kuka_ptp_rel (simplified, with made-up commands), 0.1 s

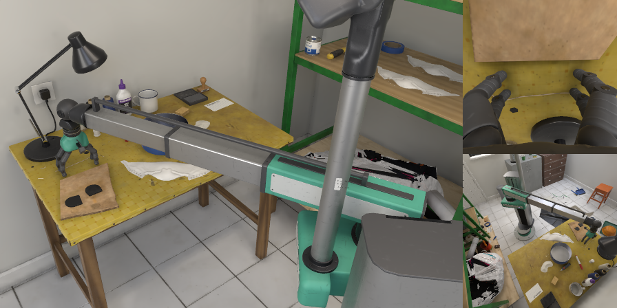R joints -70 295 295 -2 -86 -65, 434 1020 16, 6 6 -100, -71 71 0, 108, tips 18 -62 147, 18 62 147, -18 62 147, -18 -62 147. Torso joints 691. Camera -809 331 972, 82 8 -56, 11 -99 2

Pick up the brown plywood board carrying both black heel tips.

PTP_REL {A1 -0.06, A2 -1.4, A3 -1.4, A4 0.01, A5 -0.01, A6 0.06}
GRIP(107.7)
